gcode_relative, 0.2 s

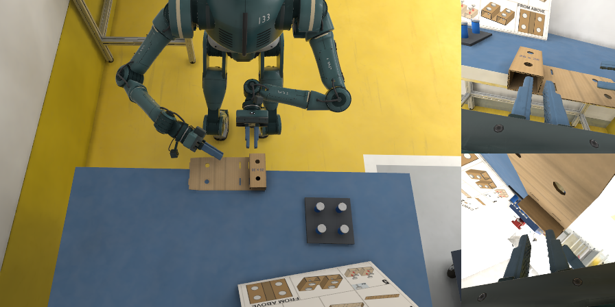R 517 -82 56, 43 86 -28, -55 0 -83, 22. L 469 29 37, 99 -1 -11, -1 -100 -1, 16. Base. Camera 956 -18 1162, -37 -2 -93, -2 100 -2

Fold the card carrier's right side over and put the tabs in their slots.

T1 G91 G1 X-6.2 Y-8.4 Z0.8 A14.2 B10.7 C-5.2 S22.4
T2 G91 G1 X2.3 Y6.1 Z17.1 A0.3 B5.7 C-0.7 S16.1
